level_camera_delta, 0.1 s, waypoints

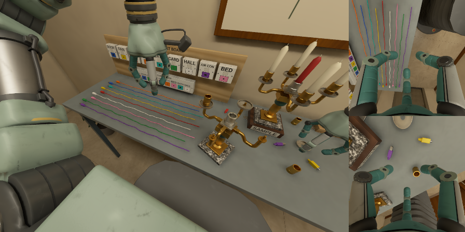R 491 378 209, -1 100 -1, -11 -1 -99, 67, tips 0 -42 147, 36 21 147, -36 21 147. L -63 190 304, 0 100 0, 23 0 -97, 46, tips 0 31 146, 27 -15 146, -27 -16 147. Base. Camera 499, 0 73 68, 100 0 0

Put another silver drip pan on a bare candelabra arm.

R542527521501506499500t500500500i500500500m500500500 L500500500500502500499t500500500i500500500m500500500 B500500500
